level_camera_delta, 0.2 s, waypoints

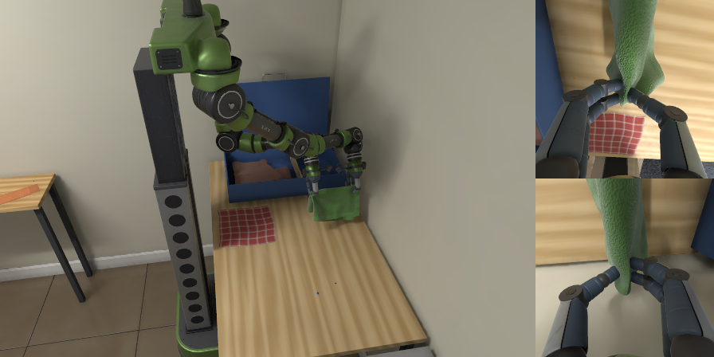R 366 1011 1311, 6 100 0, -16 1 99, 10, tips 0 -14 143, 12 13 144, -12 13 144. L 187 1013 1287, 8 100 1, 16 0 -99, 4, tips 0 10 142, 12 -11 145, -12 -12 145. Base. Camera 1963, -1 59 81, 100 1 0

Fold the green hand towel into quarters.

R500491500500500500490t500519491i500486495m500485494 L500492501500500500496t500483492i500515494m500515494 B500500500
